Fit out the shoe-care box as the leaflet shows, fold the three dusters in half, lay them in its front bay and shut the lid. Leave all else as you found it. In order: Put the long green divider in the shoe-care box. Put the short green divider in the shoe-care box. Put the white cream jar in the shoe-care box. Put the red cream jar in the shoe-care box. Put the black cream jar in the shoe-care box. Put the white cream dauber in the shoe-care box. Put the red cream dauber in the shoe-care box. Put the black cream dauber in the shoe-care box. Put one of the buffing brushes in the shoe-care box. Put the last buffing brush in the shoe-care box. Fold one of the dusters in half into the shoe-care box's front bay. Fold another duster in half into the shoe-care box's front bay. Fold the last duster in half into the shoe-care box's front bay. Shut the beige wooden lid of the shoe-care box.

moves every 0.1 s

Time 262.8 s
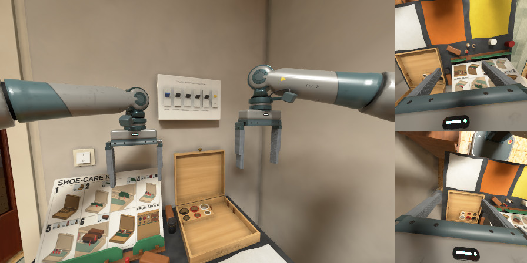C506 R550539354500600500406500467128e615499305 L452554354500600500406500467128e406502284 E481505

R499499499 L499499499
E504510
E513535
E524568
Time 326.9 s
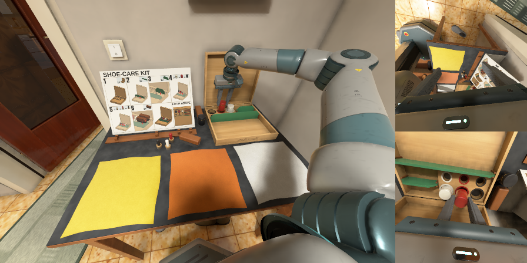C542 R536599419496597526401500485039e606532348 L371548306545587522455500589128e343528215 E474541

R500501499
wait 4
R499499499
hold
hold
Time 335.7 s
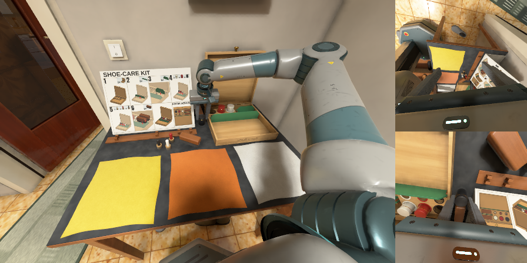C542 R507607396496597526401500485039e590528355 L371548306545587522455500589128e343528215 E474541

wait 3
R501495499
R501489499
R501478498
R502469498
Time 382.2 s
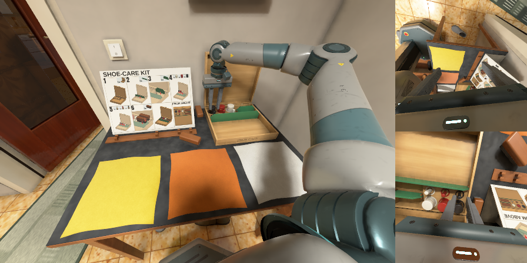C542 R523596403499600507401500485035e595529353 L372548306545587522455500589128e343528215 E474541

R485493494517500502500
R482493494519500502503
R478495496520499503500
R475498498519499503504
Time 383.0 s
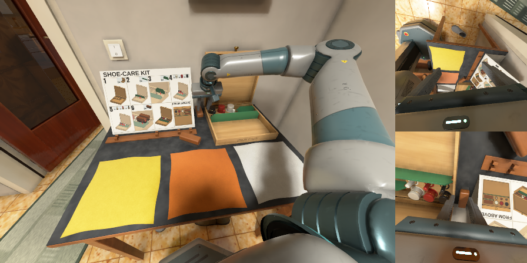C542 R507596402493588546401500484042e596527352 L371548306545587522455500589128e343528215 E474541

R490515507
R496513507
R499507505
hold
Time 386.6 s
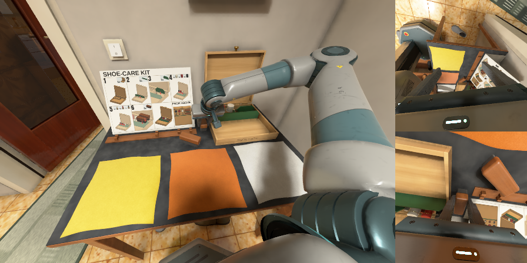C542 R508607381492586550401500484035e597531353 L371548306545587522455500589128e343528216 E474541

R503506483
R502505490
hold
hold
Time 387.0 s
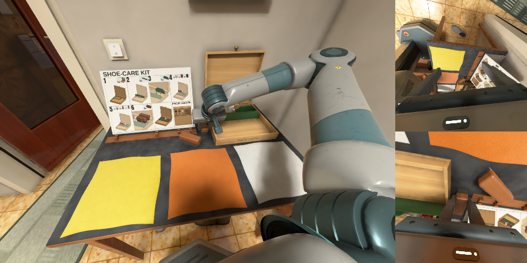C542 R509609377492586550401500484035e597532353 L371548306545587522455500589128e343528215 E474541

hold
hold
R501500499500500500510
R501500499500500500508
hold
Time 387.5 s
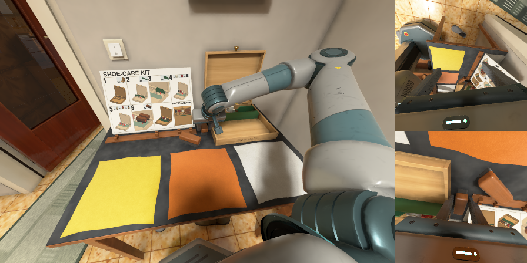C542 R509609377492586550401500484043e597532353 L371548306545587522455500589128e343528216 E474541

R500499500
R500496500
R500490500
R501480500e501487496
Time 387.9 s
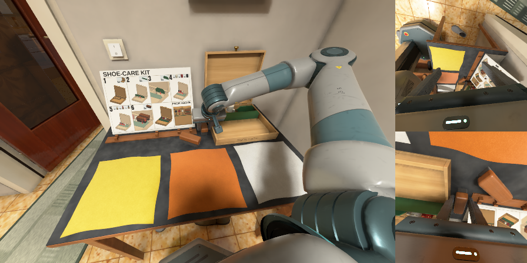C542 R509608377492586550401500484043e597531353 L371548306545587522455500589128e343528215 E474541

R501468500500501500500
R501465500499505501506
R501471502498511501500
R501481504496516501507
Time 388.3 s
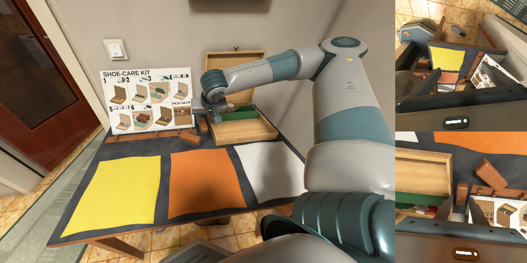C542 R509598377495587549400499491057e597525351 L371548306545587522455500589128e343528216 E474541

R501489505495520500500
R501492505495522501507
R501493505495523501500
R502493505495523501507e479491505
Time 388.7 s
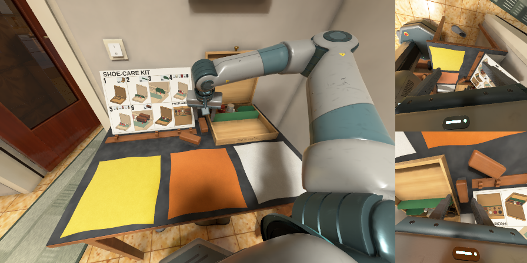C542 R509595379506590543401498516071e591522353 L372548306545587522455500589128e343528215 E474541

R501493504495523501500e479491505
R502494504495523501506e480492504
R501495504495523501500
R501496503496523501505
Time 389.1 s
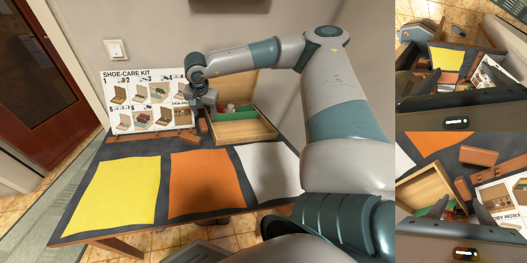C542 R510594381515593535409499542082e584520354 L372548306545587522455500589128e343528215 E474541

R501498502497523502500
R501500501498523502505
R501501501499523503500
R501502501499523502505
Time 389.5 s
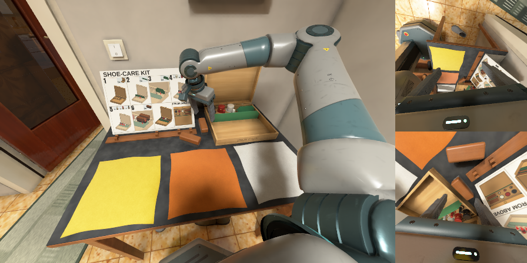C542 R510594382521594527424498565092e580519355 L372548306545587522455500589128e343528215 E474541

R501502500498523503500
R500502500498523503505
R500501500498523503500e490500502
R500501501498523502505
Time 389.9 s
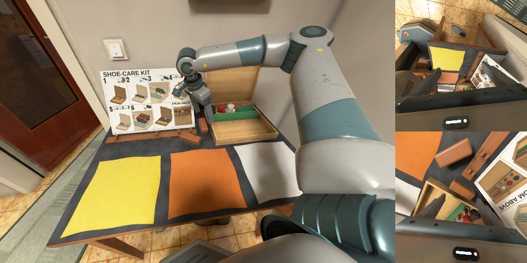C542 R509595382525595519444498583102e577520356 L372548306545587522455500589128e343528215 E474541

R500501500498523502500
R500502500499523503505
R500502500499523503500
R500504500499521503504
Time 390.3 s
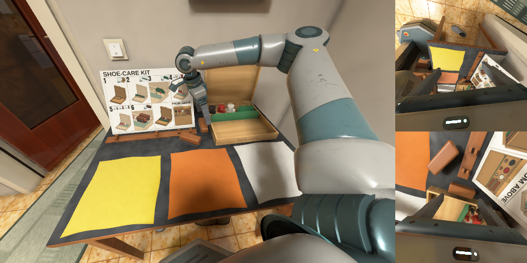C542 R509595382526596510468499595111e575520357 L372548306545587522455500589128e343528215 E474541

R499507500498519502500
R499512500499514502500
R500514500
R501512500500504501500
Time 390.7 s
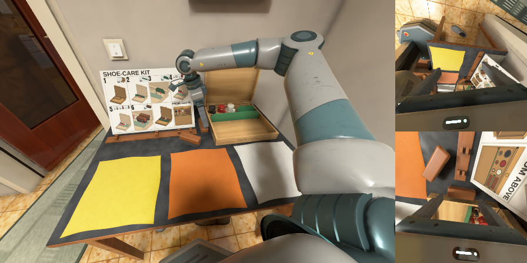C542 R509599382525597505483500599110e574523358 L372548306545587522455500589128e343528215 E474541

R502508499
hold
hold
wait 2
R500502500
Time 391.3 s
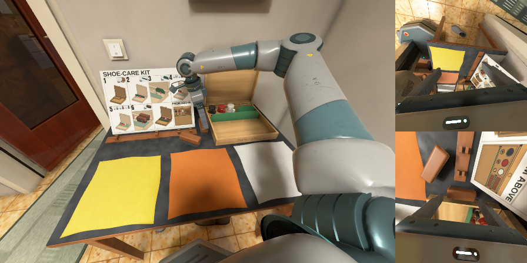C542 R509601382525597504484500599110e574524358 L372548306545587522455500589128e343528215 E474541

R500507499
R501514499
R501519499e496507503
R501518499
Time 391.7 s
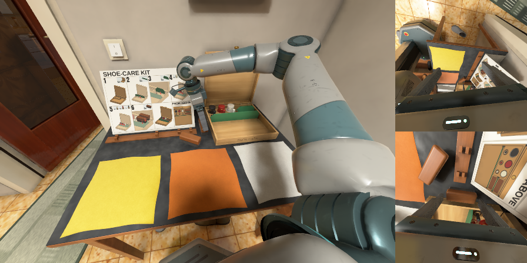C542 R509605382525597504484500599110e574526359 L372548306545587522455500589128e343528215 E474541

R501514499
R501508499500500500500
R501504499
hold
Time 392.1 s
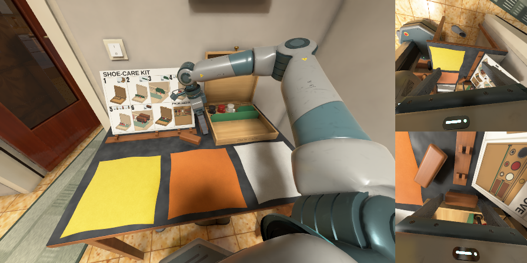C542 R509609382525597504484500599110e573527359 L372548306545587522455500589128e343528215 E474541

R501500499500500500476
hold
R501499500
hold
hold
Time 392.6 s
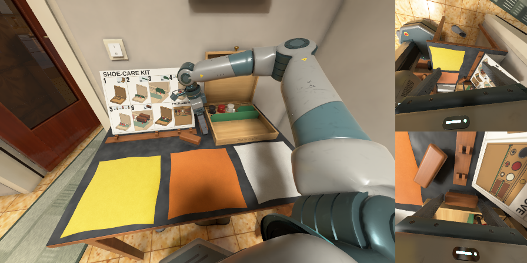C542 R509609382525597504484500599097e573527359 L372548306545587522455500589128e343528215 E474541

hold
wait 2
R501493499
R501486499
R501472499
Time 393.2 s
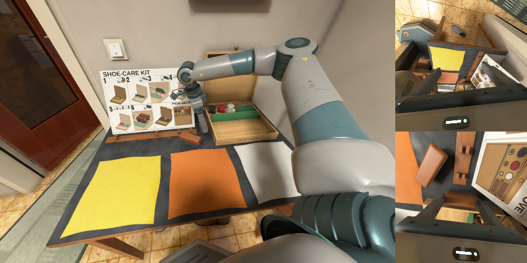C542 R509607382525597504484500599097e573526359 L372548306545587522455500589128e343528215 E474541

R502461500500499500500
R508453503500496500500
R515452506500493500500
R522461508500488500500
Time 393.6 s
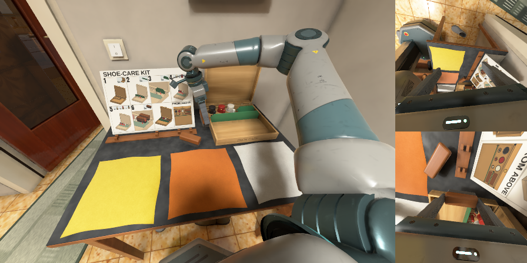C542 R511594383525597505480500598097e576521356 L372548306545587522455500589128e343528215 E474541

R526473510500484500500e522491491
R528485512500481500500
R530492513500479499500
R530496513500478499500
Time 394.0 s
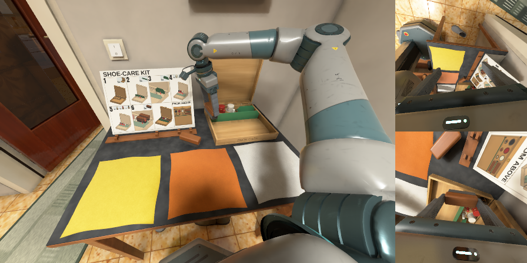C542 R519587387523597510461500592097e585519353 L372548306545587522455500589128e343528215 E474541

R530497513500478499500
R530498513500477500500
R529498513500477500500
R529498513501478500500
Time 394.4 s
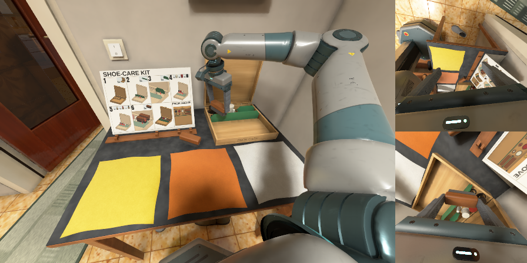C542 R529586392520597516438500578097e596522350 L372548306545587522455500589128e343528215 E474541

R529498512501478500500
R529498512500478500500
R529497512500477500500e528508487
R529497512500477500500
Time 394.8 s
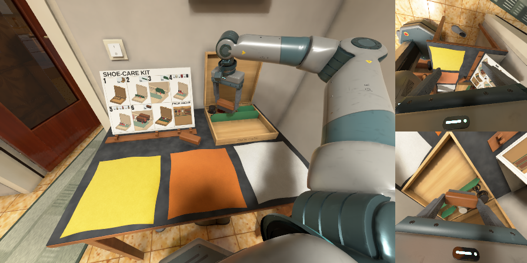C542 R539586396515597521420500560097e606526346 L371548306545587522455500589128e343528215 E474541

R529497512501478500500
R529498512501478499500
R529498512501478499500
R528498512500477499500
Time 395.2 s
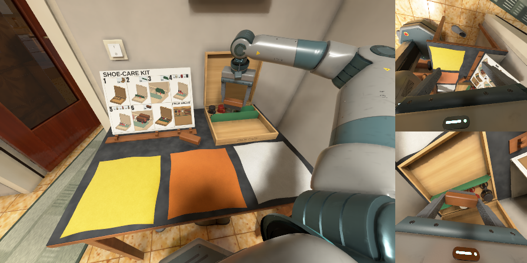C542 R548586400510596525407500537097e615529341 L371548306545587522455500589128e343528215 E474541

R528498512500477500500
R528498512500477500500
R529498511500478500500
R528498511501478500500
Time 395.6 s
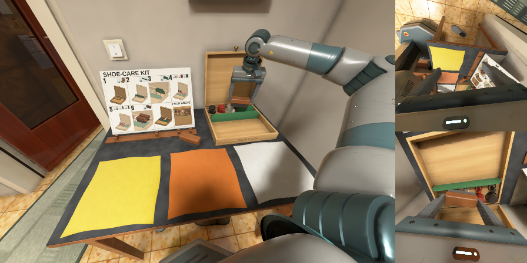C542 R557585405503597526401500511097e623534337 L371548306545587522455500589128e343528215 E474541

R528498512501478500500
R526499519501481500500
R522501527500486500500e500501500
R518504537500492499500e489496509
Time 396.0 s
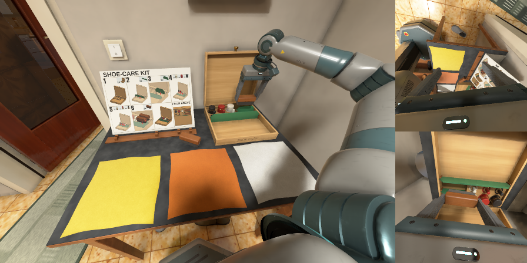C542 R566585411496597526401499488097e627537334 L371548306545587522455500589128e343528216 E474541

R514508543
R511517537
R507525526
R504526513
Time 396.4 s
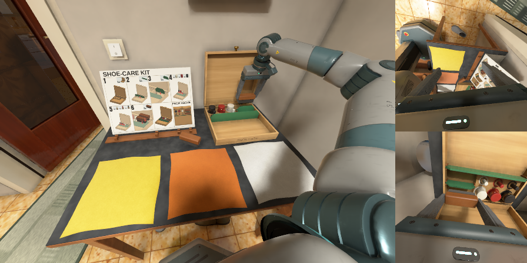C542 R570590423496597525401500485097e622536338 L371548306545587522455500589128e343528215 E474541

R501521505
R500512501
R500505499
hold
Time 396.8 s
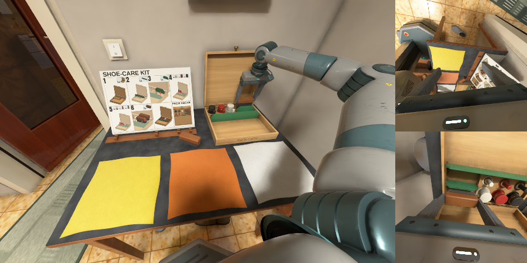C542 R570596425497597526401501485097e622538338 L371548306545587522455500589128e343528215 E474541

hold
R500499499500499501500
hold
hold
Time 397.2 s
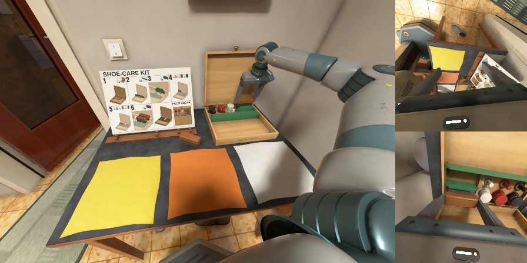C542 R570596425496597526401500484097e623539338 L371548306545587522455500589128e343528215 E474541

hold
R500500499
R500502499
R500505500
R500508500
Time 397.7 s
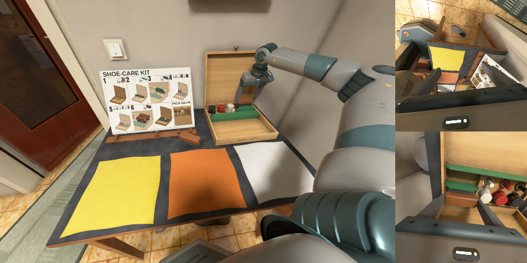C542 R570597425495597526401500484097e623539338 L371548306545587522455500589128e343528215 E474541

R500510500
R500512499
R500513499
R500513499
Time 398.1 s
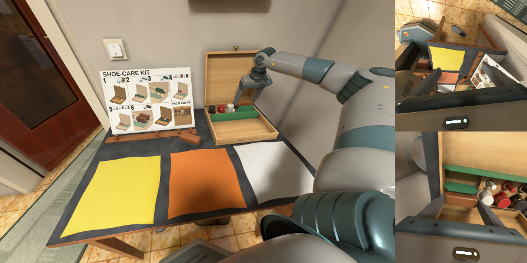C542 R570602425496597526401500484097e623541338 L371548306545587522455500589128e343528215 E474541

R500512499
R500511499
R500509499
R500506499
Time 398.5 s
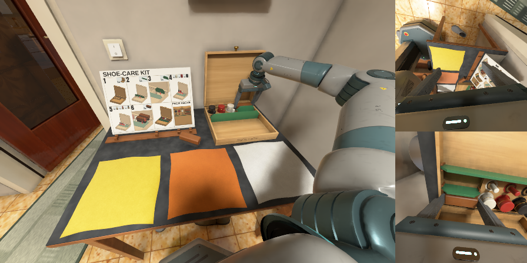C542 R570606425495597526401500484097e623542338 L371548306545587522455500589128e343528215 E474541

hold
hold
hold
R500499499500500500510
R500499499500500500504
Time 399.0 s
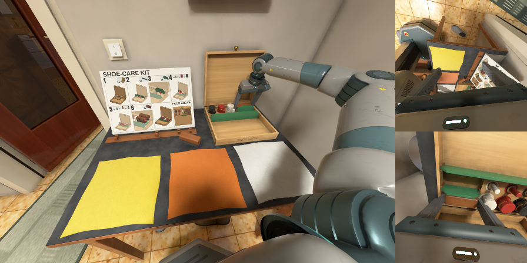C542 R570607425496597526401500484105e623542338 L371548306545587522455500589128e343528215 E474541

hold
hold
R501498499
R501495499
R500491499
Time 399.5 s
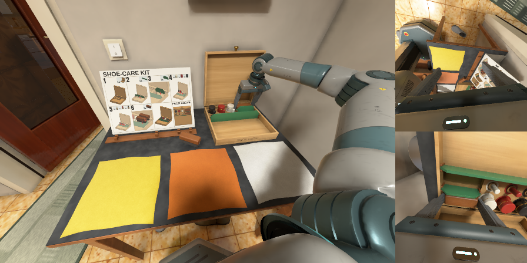C542 R570607425496597526401500484101e623542338 L371548306545587522455500589128e343528215 E474541

R500485499e497491501
R500481498e497490501
R500479498
R500480498
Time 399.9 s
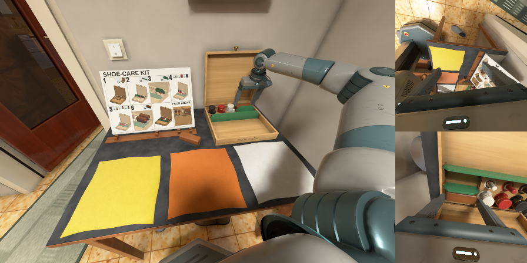C542 R570601425496596526401500484101e623540338 L371548306545587522455500589128e343528215 E474541

R500485499
R500489499
hold
hold
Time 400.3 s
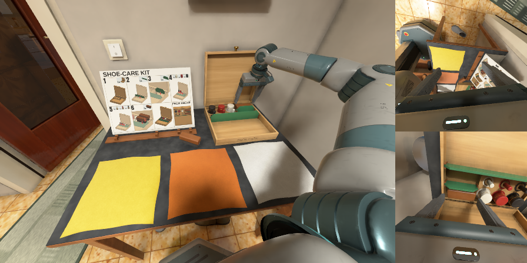C542 R570598425495597526401500484101e623539338 L371548306545587522455500589128e343528215 E474541

hold
hold
R498497494
R495493488500500500504
R489488477
